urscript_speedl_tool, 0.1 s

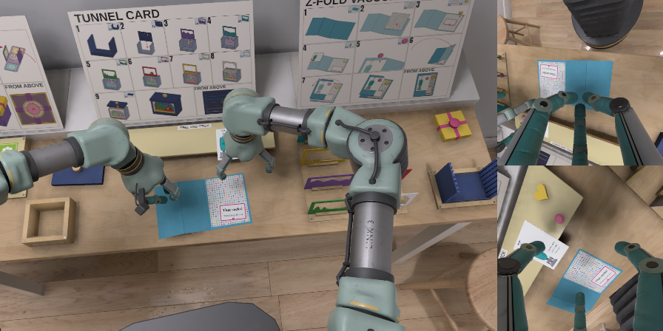R -11 995 437, 0 100 0, 16 0 -99, 116, tips 0 -67 147, 57 33 147, -57 32 146. L -188 960 333, 32 94 -12, -73 17 -66, 10, tips 0 13 147, 11 -6 147, -11 -7 147. Base. Camera 1081, 0 92 39, 100 0 0

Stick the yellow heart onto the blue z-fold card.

speedl(in_tool([0.000, 0.000, 0.000, 0.00, 0.00, 0.00]), a=5) # right
rq_move(77) # right
set_thumb([0.000, 0.024, 0.001]) # right
set_index([-0.026, -0.015, 0.001]) # right
set_middle([0.029, -0.018, 0.001]) # right
speedl(in_tool([0.000, 0.000, 0.000, 0.00, 0.00, 0.00]), a=5) # left
rq_move(237) # left
set_thumb([0.000, 0.000, 0.000]) # left
set_index([0.000, 0.000, 0.000]) # left
set_middle([0.000, 0.000, 0.000]) # left
set_base([0.000, 0.000, 0.00])
